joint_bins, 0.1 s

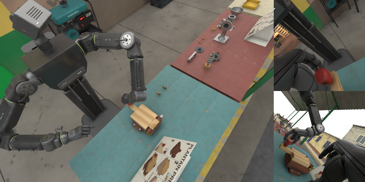R joints 7 65 -25 124 119 -24 -61, 430 -137 175, 31 59 -74, 35 65 67, 37, tips 13 5 105, 13 73 106, 5 37 62, -8 34 56, -18 33 50. L joints 106 26 -133 84 142 -79 -133, 446 151 117, 0 1 -100, 98 22 0, 32, tips 13 -16 104, 20 -60 105, 5 -60 106, -9 -36 47, -19 -35 42. Torso joints 779. Base. Camera 833 -83 923, -42 34 -84, 74 67 -9

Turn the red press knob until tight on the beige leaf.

128 128 128 128 128 128 129 117 128 128 128 128 128 128 128 128 128 128 128 128 128 128 128 128 140 131 135 133 142 154 119 128 130 128 128 126 128 128 127 128 128 128 128 128 128 128 127 128 128 128
